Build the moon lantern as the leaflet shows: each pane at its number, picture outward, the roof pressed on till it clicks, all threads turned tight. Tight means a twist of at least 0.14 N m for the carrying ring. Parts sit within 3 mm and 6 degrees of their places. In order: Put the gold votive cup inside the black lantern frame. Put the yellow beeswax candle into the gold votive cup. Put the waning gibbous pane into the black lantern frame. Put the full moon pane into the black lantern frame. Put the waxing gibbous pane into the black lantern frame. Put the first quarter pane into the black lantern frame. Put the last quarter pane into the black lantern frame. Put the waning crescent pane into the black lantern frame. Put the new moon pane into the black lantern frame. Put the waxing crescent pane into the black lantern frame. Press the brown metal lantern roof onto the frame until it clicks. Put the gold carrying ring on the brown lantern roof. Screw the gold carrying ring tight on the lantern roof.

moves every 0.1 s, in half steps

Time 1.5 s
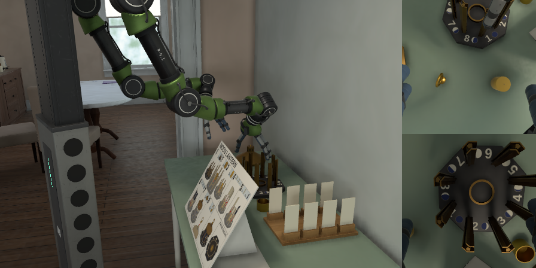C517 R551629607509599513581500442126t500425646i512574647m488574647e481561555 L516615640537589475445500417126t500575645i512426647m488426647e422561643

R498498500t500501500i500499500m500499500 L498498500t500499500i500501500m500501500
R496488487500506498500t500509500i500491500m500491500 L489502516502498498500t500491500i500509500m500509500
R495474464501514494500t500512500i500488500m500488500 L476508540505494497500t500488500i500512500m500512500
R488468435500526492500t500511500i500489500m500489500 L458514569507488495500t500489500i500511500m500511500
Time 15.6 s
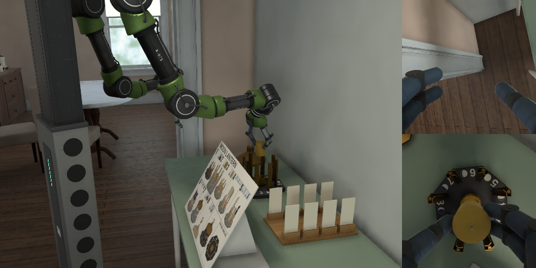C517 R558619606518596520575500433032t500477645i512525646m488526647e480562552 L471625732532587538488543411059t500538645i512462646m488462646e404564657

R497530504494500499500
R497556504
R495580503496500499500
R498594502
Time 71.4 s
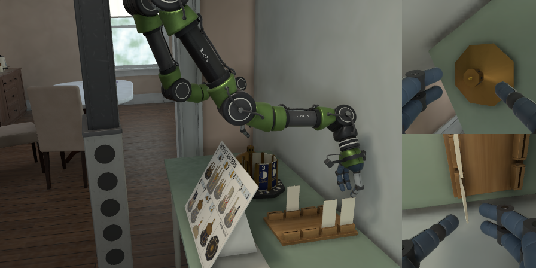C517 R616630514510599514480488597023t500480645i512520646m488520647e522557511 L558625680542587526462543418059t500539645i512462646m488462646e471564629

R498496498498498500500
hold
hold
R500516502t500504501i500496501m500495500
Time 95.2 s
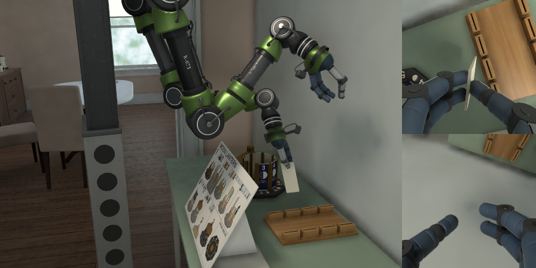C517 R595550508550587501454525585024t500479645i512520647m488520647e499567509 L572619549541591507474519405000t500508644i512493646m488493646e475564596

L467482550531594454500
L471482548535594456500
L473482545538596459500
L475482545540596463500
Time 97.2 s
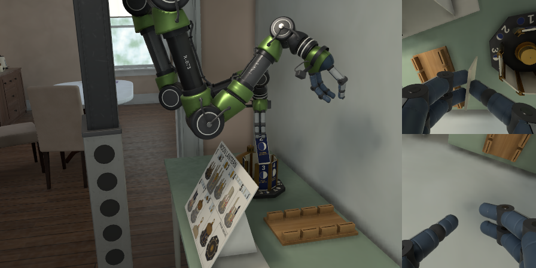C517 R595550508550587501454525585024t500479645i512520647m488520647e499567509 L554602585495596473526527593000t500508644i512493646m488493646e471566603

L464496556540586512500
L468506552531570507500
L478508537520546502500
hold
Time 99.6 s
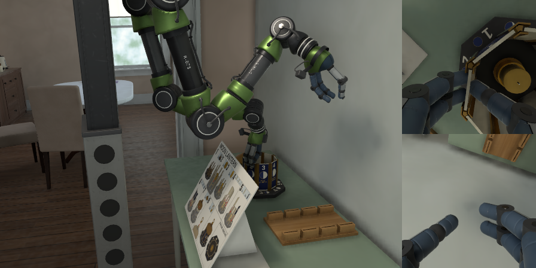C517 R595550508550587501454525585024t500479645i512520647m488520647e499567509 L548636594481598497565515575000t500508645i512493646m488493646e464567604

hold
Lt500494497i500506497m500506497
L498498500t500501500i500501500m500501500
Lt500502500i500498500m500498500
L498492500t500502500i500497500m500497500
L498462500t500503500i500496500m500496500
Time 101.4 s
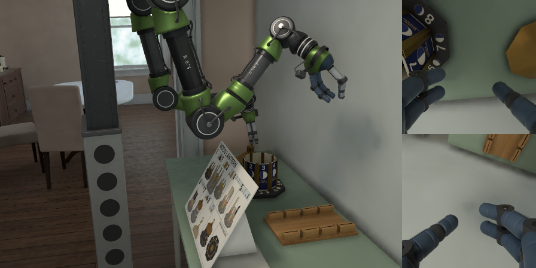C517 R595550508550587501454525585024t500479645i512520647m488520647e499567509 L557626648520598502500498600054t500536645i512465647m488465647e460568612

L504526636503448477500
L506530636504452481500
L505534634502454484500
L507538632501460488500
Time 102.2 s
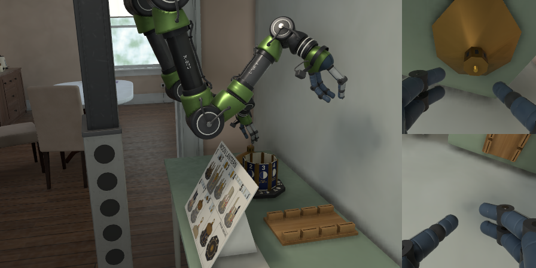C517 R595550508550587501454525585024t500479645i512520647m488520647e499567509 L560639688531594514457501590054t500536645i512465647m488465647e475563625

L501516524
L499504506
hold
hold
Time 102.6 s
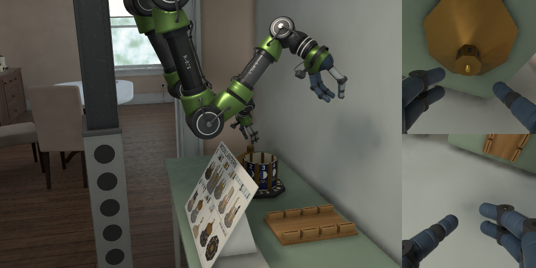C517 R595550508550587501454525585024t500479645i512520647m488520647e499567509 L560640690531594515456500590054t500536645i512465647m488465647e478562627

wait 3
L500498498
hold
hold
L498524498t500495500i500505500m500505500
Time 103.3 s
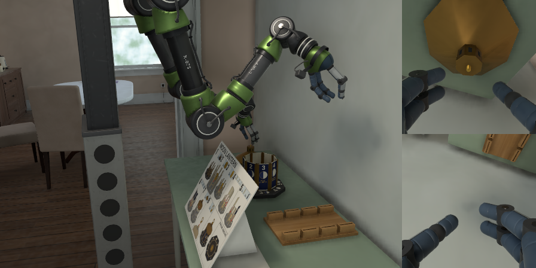C517 R595550508550587501454525585024t500479645i512520647m488520647e499567509 L560640690531594515456500590054t500536645i512465647m488465647e478562627

L500550498502498498500
L500570498t500495500i500505500m500505500
L500568498t500495500i500505500m500505500
L498548498t500495500i500505500m500505500
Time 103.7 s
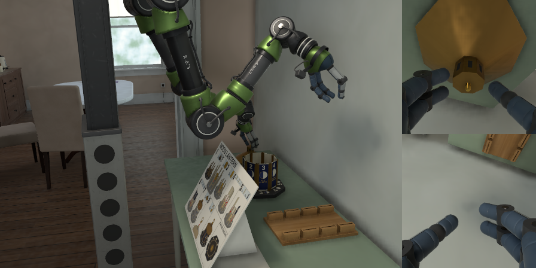C517 R595550508550587501454525585024t500479645i512520647m488520647e499567509 L561650690531594515455500589043t500530645i512470647m488470647e482559629

L498524498500500500500t500495500i500505500m500505500
Lt500495500i500505500m500505500
Lt500495500i500505500m500505500
Lt500498500i500505500m500505500
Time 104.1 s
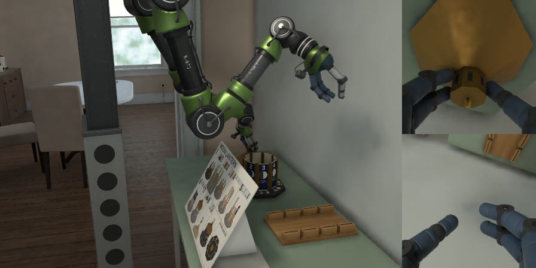C517 R595550508550587501454525585024t500479645i512520647m488520647e499567509 L561653690531594515455500589033t500525646i512475647m488476647e484558630

Lt500501500i500501500m500502500
Lt500488496i500510497m500508497
L498494500t500476490i500518493m500517494
L498476500t500468485i500526490m500524491
L496452496
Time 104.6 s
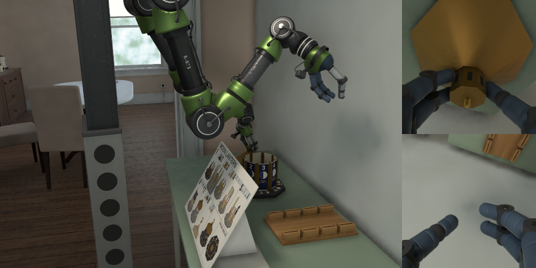C517 R595550508550587501454525585024t500479645i512520647m488520647e499567509 L561652690531594515455500589028t500522644i512476646m488478646e484559630

L492422479498506498500m500523491
L483404456495514494500t500472487i500526490
L474400429491522493500
L466404411489528493500
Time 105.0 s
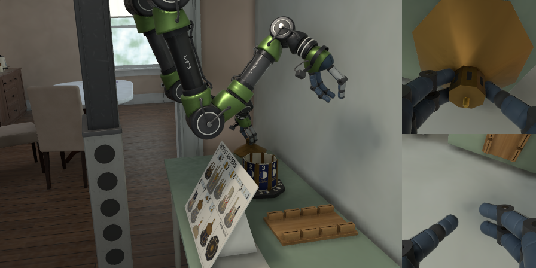C517 R595550508550587501454525585024t500479645i512520647m488520647e499567509 L559639684534594511461503592028t500522644i512476646m488479646e472564624

L462410400489530493500
L464416393491532495500
L467420389494530497500
L473424386496528498500
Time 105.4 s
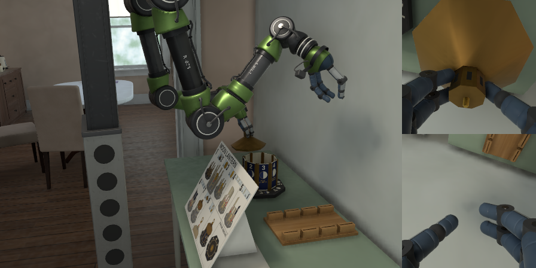C517 R595550508550587501454525585024t500479645i512520647m488520647e499567509 L553625667537593500477509597028t500522644i512476646m488479646e457569615

L480430381498524500500
L488436377502522502500
L497448371504516504500
L507460366506512503500
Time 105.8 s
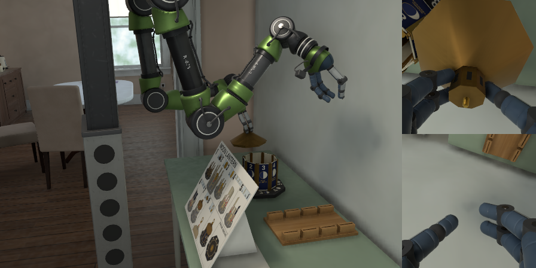C517 R595550508550587501454525585024t500479645i512520647m488520647e499567509 L551614647536593497489508599028t500522644i512476646m488479646e449570611

L517474363506508503500
L523486363506506503500
L527498362506504501500
L527508366506504501500
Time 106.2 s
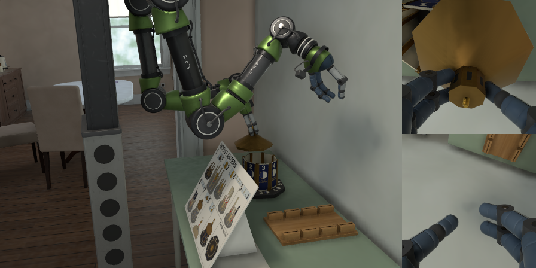C517 R595550508550587501454525585024t500479645i512520647m488520647e499567509 L554611625534594499493503600028t500522644i512476646m488479646e451570609

L525518382506502499500
L519522405504502500500
L511518440
hold
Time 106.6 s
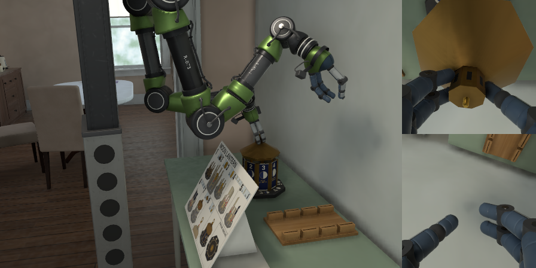C517 R595550508550587501454525585024t500479645i512520647m488520647e499567509 L558615608534594502494500600028t500522644i512476646m488479646e456569607

hold
hold
L498498500
hold
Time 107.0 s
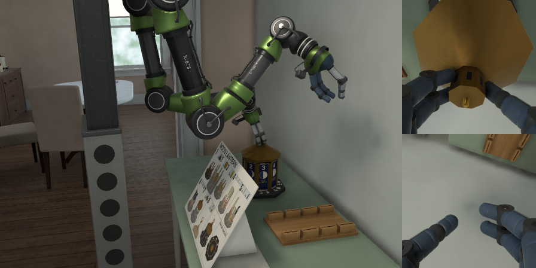C517 R595550508550587501454525585024t500479645i512520647m488520647e499567509 L559615607534594502494500600028t500522644i512476646m488479646e456569607

L498504500498500500500
L500512502494498503500
L498520504493498505500
L498524502
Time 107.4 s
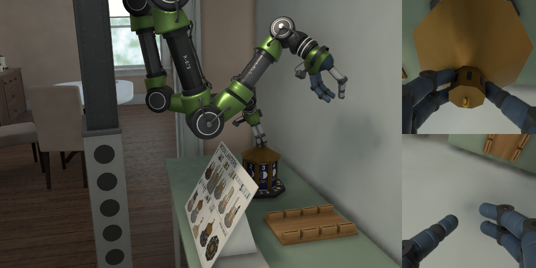C517 R595550508550587501454525585024t500479645i512520647m488520647e499567509 L559618607533595499494503600028t500522644i512476646m488479646e457569607

L498522502
L498520500
L498518500
L496520500
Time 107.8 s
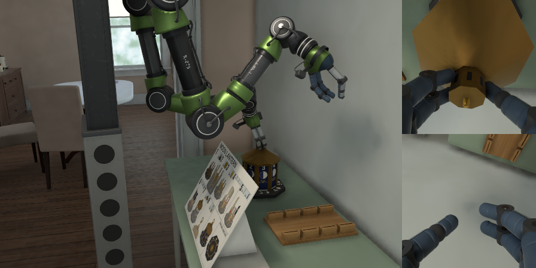C517 R595550508550587501454525585024t500479645i512520647m488520647e499567509 L559620607533595498493504600028t500522644i512476646m488479646e457569607

L496526500
L496530500
L498530500i500525491
L498530500
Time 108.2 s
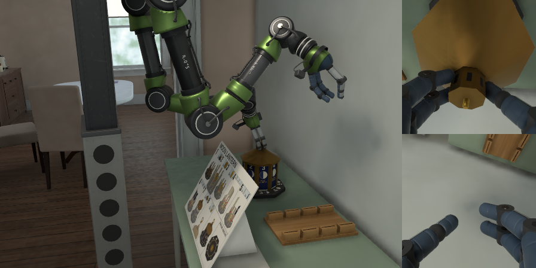C517 R594550508550587501454525585024t500479645i512520647m488520647e499567509 L559621607533594498493505600028t500522644i512476645m488479646e457569607

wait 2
L498516500
L498504500
L498496500
L498488498
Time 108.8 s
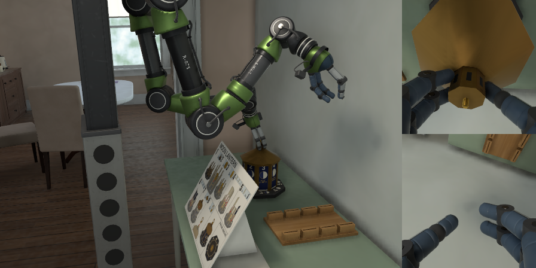C517 R595550508550587501454525585024t500479645i512520647m488520647e499567509 L559621607532595498493504600028t500522643i512476645m488479646e457569607

L496488498
hold
L498488498500500498500
hold
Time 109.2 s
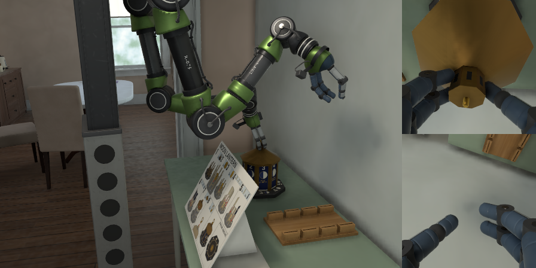C517 R595550508550587501454525585024t500479645i512520647m488520647e499567509 L559620607532595499493504600028t500522644i512476646m488479646e457569607

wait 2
L498494500t500485494i500513496m500512496
L498496500t500501500i500501500m500501500
Lt500502500i500499500m500499500
L498492500t500502500i500497500m500497500
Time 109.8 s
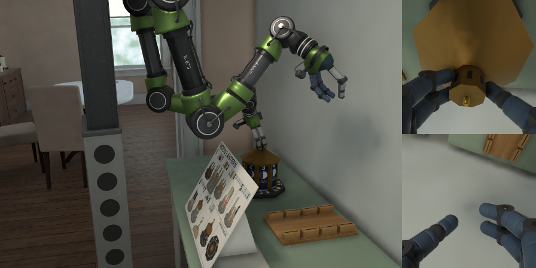C517 R595550508550587501454525585024t500479645i512520647m488520647e499567509 L559620607533595498493504600031t500525644i512475647m488478647e457569607

L496478500t500503500i500496500m500496500
L496458500t500506501i500494500m500491500
L496436500t500507501
L493426507500502500500i500497500
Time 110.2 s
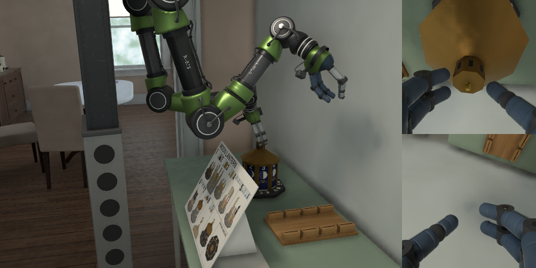C517 R595550508550587501454525585024t500479645i512520647m488520647e499567509 L559614607533595498493504600043t500530645i512469647m488471647e457569607

L474440535498518502500
L454464570499536506500
L432500594501554512500
L423528601506564517500
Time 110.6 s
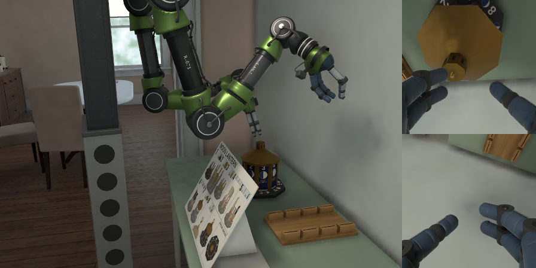C517 R595550507550587502454525585024t500479645i512520647m488520647e499567509 L553607615529596493510505599047t500532645i512468647m488468647e451570609

L421552600510566519500
L424568595512566521500
L432580590514562519500
L440588589516556518500
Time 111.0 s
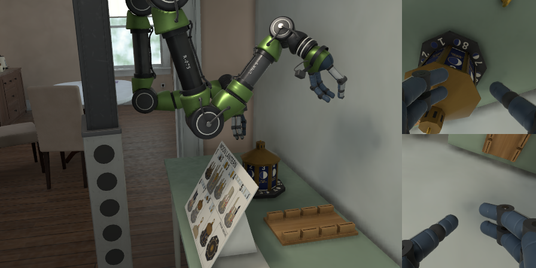C517 R595550508550587501454525585024t500479645i512520647m488520647e499567509 L541617631513599490545503589047t500532645i512468647m488468647e440570609

L446594589518548514500
L450598588516542512500
L453602586513538511500
L459604579511532509500
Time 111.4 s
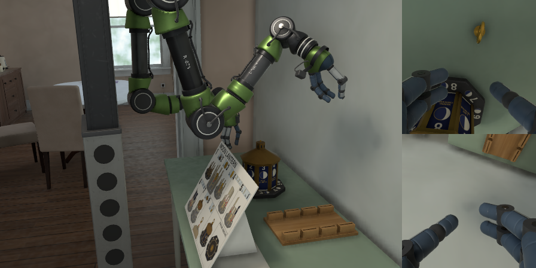C517 R595550508550587501454525585024t500479645i512520647m488520647e499567509 L532633646503600495567501574047t500533645i512468647m488468647e437570607

L467600562509524505500
L475586545506514503500
L485558524
hold
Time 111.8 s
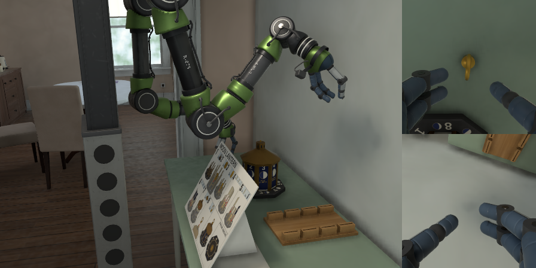C517 R595550508550587501454525585024t500479645i512520647m488520647e499567509 L528648655500600499575501567047t500533645i512468647m488468647e439570607

L496510502502502500500
hold
hold
hold
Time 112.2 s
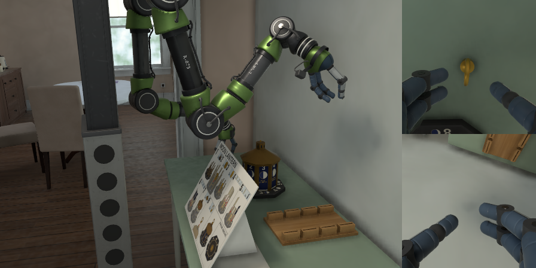C517 R595550508550587501454525585024t500479645i512520647m488520647e499567509 L527650655500600500575500566047t500533645i512468647m488468647e440570607

L498518498t500496500i500505500m500505500
L498540498
L498560498t500496500i500505500m500505500
L498568498t500496500i500505500m500505500
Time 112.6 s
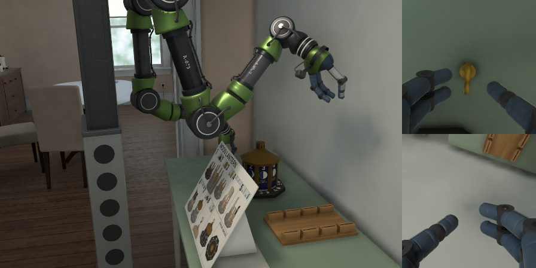C517 R595550508550587501454525585024t500479645i512520647m488520647e499567509 L527657655500600499575501566039t500529645i512473647m488473647e441570608

L498566500t500496500i500505500m500505500
L498558498t500496500i500505500m500505500
L498540500t500496500i500505500m500505500
Lt500496500i500505500m500505500
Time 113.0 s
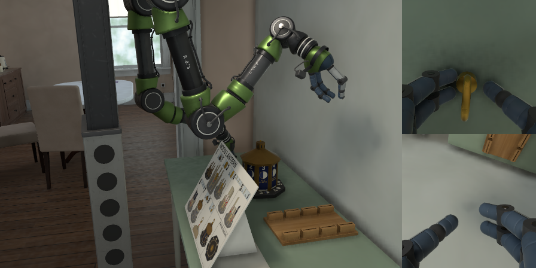C517 R595550508550587501454525585024t500479645i512520647m488520647e499567509 L527666655500600499575501566028t500524645i512479647m488479647e445570610

Lt500496500i500505500m500505500
Lt500496500i500505500m500505500
Lt500496500i500505500m500505500
Lt500496501i500505500m500505500
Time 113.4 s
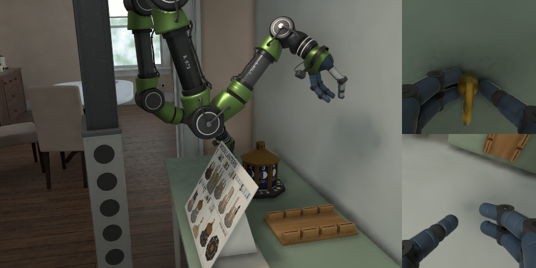C517 R595550508550587501454525585024t500479645i512520647m488520647e499567509 L527666655500600500575500566018t500519645i512484647m488484647e445570610

Lt500496501i500505500m500505500
L498496500t500499499i500502499m500502499
L498476498t500495498i500505498m500505498
L498452498t500490495i500509496m500508496
L505420489500498498500t500487495i500509496m500509496
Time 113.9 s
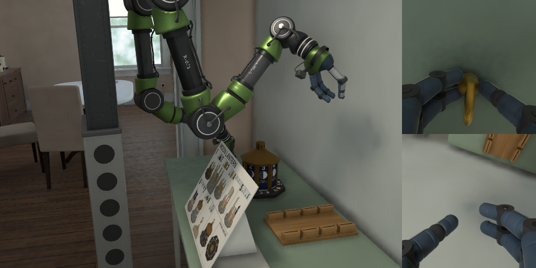C517 R595550508550587501454525585024t500479645i512520647m488520647e499567509 L527663655500600500575500566016t500518645i512485646m488486646e444570609

L514398478500496496500i500510496m500509496
L526388461498492496500m500509497
L536390446495490494500
L545396432493488495500
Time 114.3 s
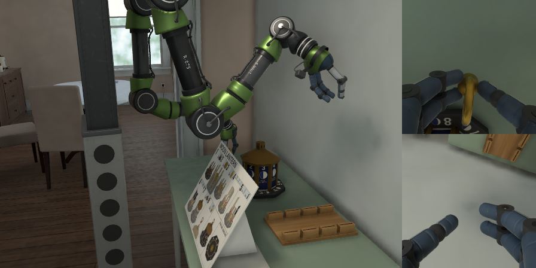C517 R595550508550587501454525585024t500479645i512520647m488520647e499567509 L531646650502600499573499569015t500517645i512486646m488486646e439570607

L548400424493486495500
L547402420493484495500
L547404418493480495500
L545404416494480497500
